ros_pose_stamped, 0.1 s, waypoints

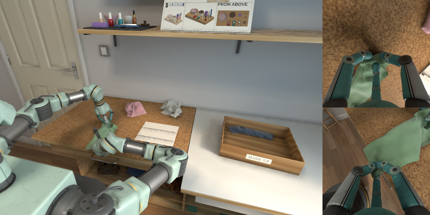R 475 90 19, 39 67 -64, 59 -71 -38, 0, tips 0 -4 148, 6 4 148, -10 7 149. L 711 158 38, 23 -6 -97, 89 -40 24, 23, tips 0 19 146, 17 -10 146, -17 -10 146. Base. Camera -141 -421 666, 85 22 -47, 25 -97 1
right_pose: {position: {x: 0.4749, y: 0.0898, z: 0.0186}, orientation: {x: -0.875, y: -0.234, z: -0.300, w: 0.300}}
right_gripper: {position: 0.0000}
right_thumb: {thumb_x: 0.0000, thumb_y: -0.0044, thumb_z: 0.1482}
right_index: {index_x: 0.0062, index_y: 0.0040, index_z: 0.1484}
right_middle: {middle_x: -0.0097, middle_y: 0.0072, middle_z: 0.1492}
left_pose: {position: {x: 0.7112, y: 0.1582, z: 0.0384}, orientation: {x: 0.831, y: 0.542, z: 0.082, w: 0.090}}
left_gripper: {position: 0.0229}
left_thumb: {thumb_x: 0.0000, thumb_y: 0.0191, thumb_z: 0.1462}
left_index: {index_x: 0.0170, index_y: -0.0096, index_z: 0.1460}
left_middle: {middle_x: -0.0169, middle_y: -0.0100, middle_z: 0.1461}
base: {forward: 0.0000, left: 0.0000, turn_left: 0.000}

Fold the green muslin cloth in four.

right_pose: {position: {x: 0.4752, y: 0.0906, z: 0.0191}, orientation: {x: -0.875, y: -0.234, z: -0.300, w: 0.300}}
right_gripper: {position: 0.0071}
right_thumb: {thumb_x: 0.0000, thumb_y: 0.0112, thumb_z: 0.1402}
right_index: {index_x: -0.0116, index_y: -0.0062, index_z: 0.1366}
right_middle: {middle_x: 0.0100, middle_y: -0.0062, middle_z: 0.1370}
left_pose: {position: {x: 0.7112, y: 0.1582, z: 0.0385}, orientation: {x: 0.831, y: 0.542, z: 0.083, w: 0.089}}
left_gripper: {position: 0.0364}
left_thumb: {thumb_x: 0.0000, thumb_y: 0.0263, thumb_z: 0.1468}
left_index: {index_x: 0.0237, index_y: -0.0132, index_z: 0.1470}
left_middle: {middle_x: -0.0228, middle_y: -0.0130, middle_z: 0.1464}
base: {forward: 0.0001, left: 0.0001, turn_left: 0.001}
